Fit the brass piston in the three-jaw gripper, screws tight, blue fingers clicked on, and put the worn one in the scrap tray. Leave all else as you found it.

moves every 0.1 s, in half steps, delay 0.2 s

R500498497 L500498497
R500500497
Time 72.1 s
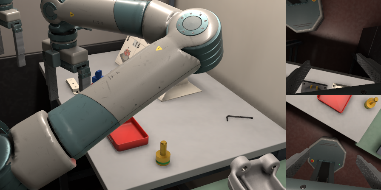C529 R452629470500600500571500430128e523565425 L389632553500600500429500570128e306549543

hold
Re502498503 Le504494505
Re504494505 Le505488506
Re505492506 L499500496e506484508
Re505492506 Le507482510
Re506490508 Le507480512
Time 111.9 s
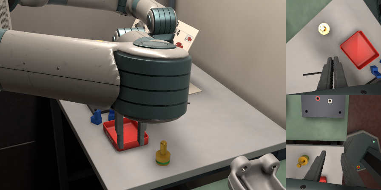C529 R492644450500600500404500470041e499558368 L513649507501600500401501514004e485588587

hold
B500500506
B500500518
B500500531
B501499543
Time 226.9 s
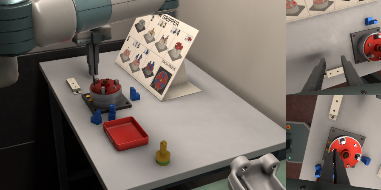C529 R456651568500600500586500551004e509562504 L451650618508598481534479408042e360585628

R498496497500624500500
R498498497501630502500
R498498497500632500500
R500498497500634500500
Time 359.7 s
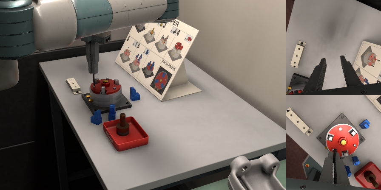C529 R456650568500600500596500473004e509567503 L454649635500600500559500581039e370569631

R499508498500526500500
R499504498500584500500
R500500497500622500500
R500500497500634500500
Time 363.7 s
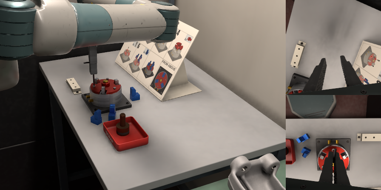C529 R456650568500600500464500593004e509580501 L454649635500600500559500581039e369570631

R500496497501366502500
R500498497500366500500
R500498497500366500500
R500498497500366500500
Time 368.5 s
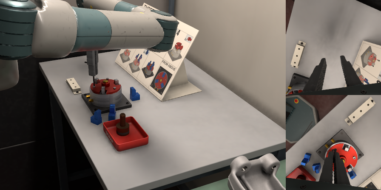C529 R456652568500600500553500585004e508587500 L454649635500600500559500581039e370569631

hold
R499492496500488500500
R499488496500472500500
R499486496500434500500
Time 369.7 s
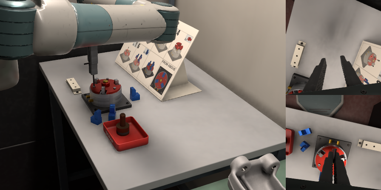C529 R456650568500600500436500577004e509579501 L454649635500600500559500581039e370569631

R500498497502366499500
R500498497502366499500
R499498496500366500500
R500496497500366500500
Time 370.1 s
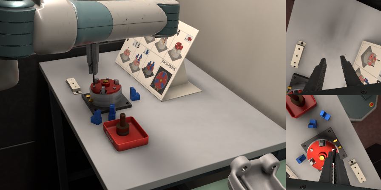C529 R456650568500600500400500504004e510576502 L454649635500600500559500581039e370569631

R500496497500364500500
R499498498501364502500
R499498498501366502500
R500498497500366500500
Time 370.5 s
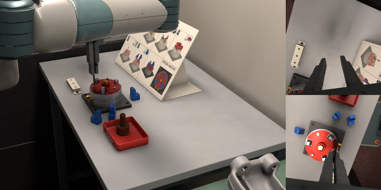C529 R456650568500600500430500429004e510573502 L454649635500600500559500581039e370569631

R500498497500366500500
R499498498500366500500
R499498498500366500500
R498498497500366500500
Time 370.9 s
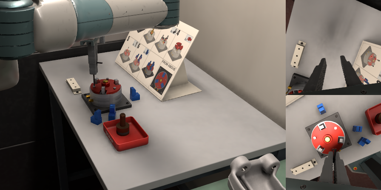C529 R456650568500600500505500400004e510570503 L454649635500600500559500581039e370569631

R498498497500366500500
R498498497500366500500
R500498497500366500500
R500498497500372500500
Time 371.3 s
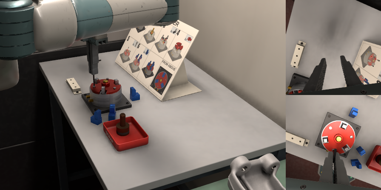C529 R456650568500600500577500436004e509568503 L454649635500600500559500581039e370569631

R500504497500412500500
R499508496502462499500
R499508496502534499500
R500504497502588499500
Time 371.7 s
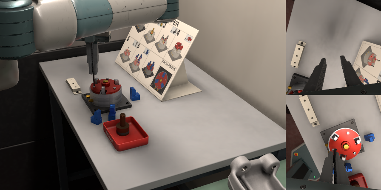C529 R456651568500600500600500498004e509568503 L454649635500600500559500581039e370569631

R500500497500622500500
R500500497500634500500
R500500497500638500500
R500500497500638500500
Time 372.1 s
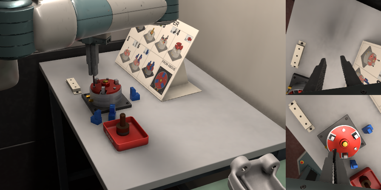C529 R456651568501600500586499449004e509570503 L454649635500600500559500581039e370569631

R500500497500636500500
R500500497500636500500
R499500496502636499500
R499500496502638499500
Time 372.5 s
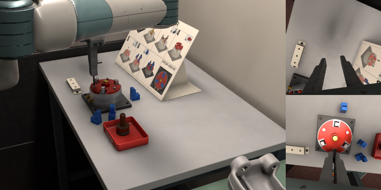C529 R456652568500600499519499402004e509572503 L454649635500600500559500581039e370569631

R499500496502638499500
R499500496500638500500
R499500496500636500500
R499500496500636500500
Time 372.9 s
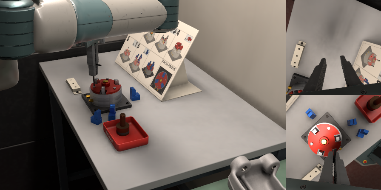C529 R456652568500600500447500415004e509574502 L454649635500600500559500581039e370569631

R499500496500636500500
R499500496500638500500
R499500496500638500500
R499500496500638500500
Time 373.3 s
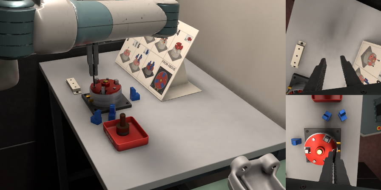C529 R456652568500600500400500494004e509578501 L454649635500600500559500581039e370569631

R498500497500636500500
R498500497500636500500
R498500497500636500500
R499500498500638500500
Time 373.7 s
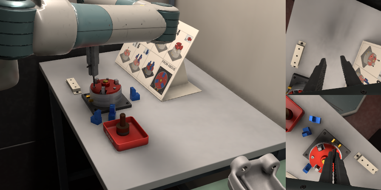C529 R456652568500600500429500571004e509582501 L454649635500600500559500581039e370569631

R499500498500638500500
R499500498500638500500
R499500498500634500500
R500500497500598500500e496518498
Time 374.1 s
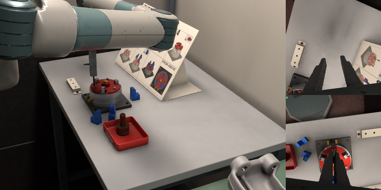C529 R456652568500600500496500600004e508586500 L454649635500600500559500581039e370569631

R500500497500552500500
hold
R498500497500504500500
hold
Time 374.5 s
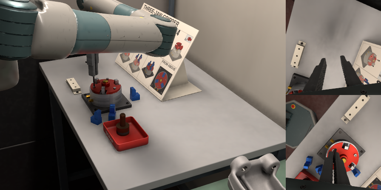C529 R456652568500600500557500582004e507589500 L454649635500600500559500581039e370570631

hold
R499494496501490502500
R499488496501472502500
R499486496501434502500
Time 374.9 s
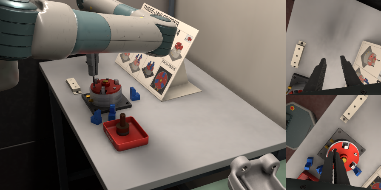C529 R456652568500600500556500583004e507589500 L454649635500600500559500581039e370570631

R499490496500396500500
R500496497500370500500
R499496498500362500500
R500498497503360500500
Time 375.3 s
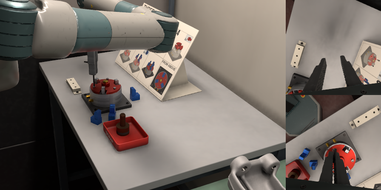C529 R456650567500600500505500600004e508585501 L454649635500600500559500581039e369570631

R499496498503360500500
R499498496501362502500
R500496497500364500500
R500498497500364500500
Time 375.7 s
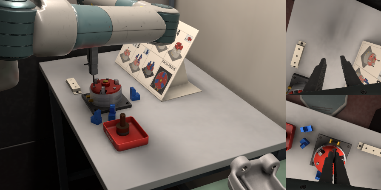C529 R456650568500600500428500569004e509581501 L454649635500600500559500581039e369570631

R500498497501366502500
R500498497501366502500
R500498497500366500500
R499498496500366500500
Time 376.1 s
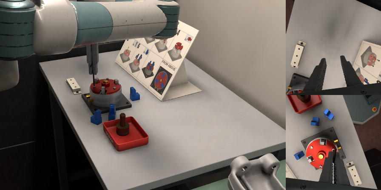C529 R456650568500600500400500503004e509578502 L454649635500600500559500581039e369570631

R499498498500366500500
R500498497501366502500
R499498498501366502500
R500498497500366500500
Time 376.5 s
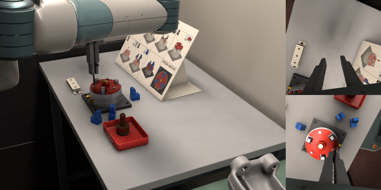C529 R456650568500600500438500422004e510574502 L454649635500600500559500581039e369570631

R500496497500364500500
R499496498500364500500
R499498498500366500500
R498498497500366500500
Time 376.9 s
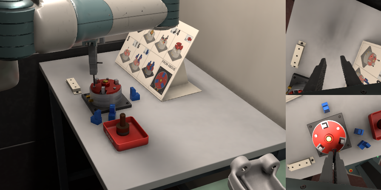C529 R456650568500600500517500401004e510571503 L454649635500600500559500581039e369570631

R499498496500366500500
R499498496500366500500
R499498498500366500500
R499500498500376500500
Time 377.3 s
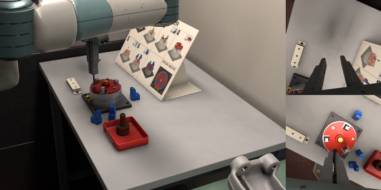C529 R456650568500600500584500446004e509569503 L454649635500600500559500581039e369570631

R499504498500416500500
R499510496
R499508496501488502500
hold
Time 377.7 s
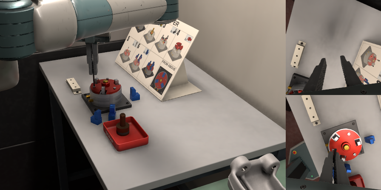C529 R456651568500600500600500499004e509569504 L454649635500600500559500581039e369570631

hold
hold
R500498497500546500500
R500498497500592500500
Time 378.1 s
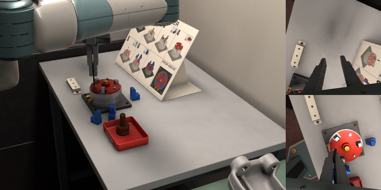C529 R456652568500600500600500501004e510569503 L454649635500600500559500581039e369570631

R500498497500624500500
R500498497500632500500
R500498497500634500500
R500498497500636500500
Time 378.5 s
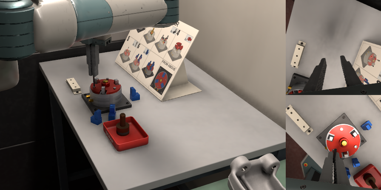C529 R456652568500600500580500440004e510571503 L454649635500600500559500581039e369570631

R500498497500636500500
R499498496499634498500
R499498496499634498500
R499498496500634500500
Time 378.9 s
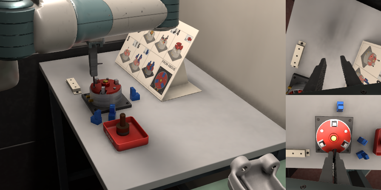C529 R456652568500600500510500400004e510573502 L454649635500600500559500581039e369570631

R499498496500636500500
R499498496500636500500
R499498496500636500500
R499498496500634500500
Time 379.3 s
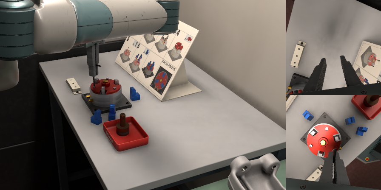C529 R456652568500600500433500426004e510576502 L454649635500600500559500581039e369570631

R499498496499634498500
R499498496499634498500
R498498497500636500500
R498498497500636500500
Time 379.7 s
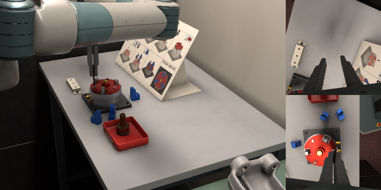C529 R456652568500600500400500500004e509579501 L454649635500600500559500581039e369570631

R498498497500628500500
R498498497500602500500
R498498497500572500500
R499498496500554500500
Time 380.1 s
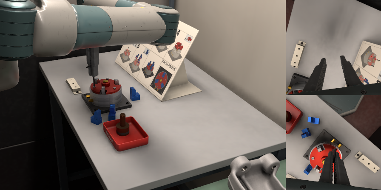C529 R456652568500600500428500570004e509583501 L454649635500600500559500581039e369570631

R499498496500546500500
R499498496500546500500
R499498498500544500500
R499498498500546500500
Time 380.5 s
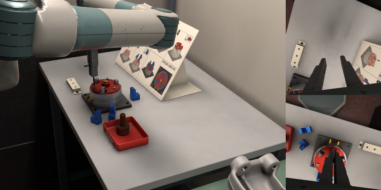C529 R456652568500600500453500588004e509585501 L454649635500600500559500581039e369570631

R499498498500544500500
R500498497500534500500
R499498496500524500500
R499498496500520500500
